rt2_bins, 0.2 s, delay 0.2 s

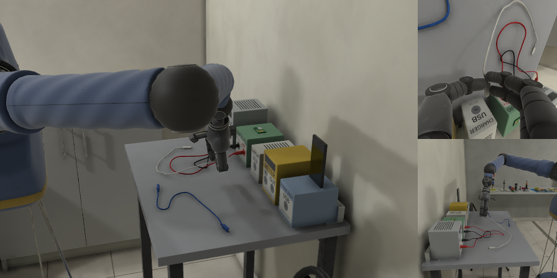R 680 -140 79, 17 47 -87, 8 87 49, 1, tips 0 -13 158, 15 6 161, -15 14 161. Camera 180 -1455 778, 31 86 -41, 94 -34 0

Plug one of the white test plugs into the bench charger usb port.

0 146 125 119 133 132 132 255 128 128 128 128 128 128 128 127 127
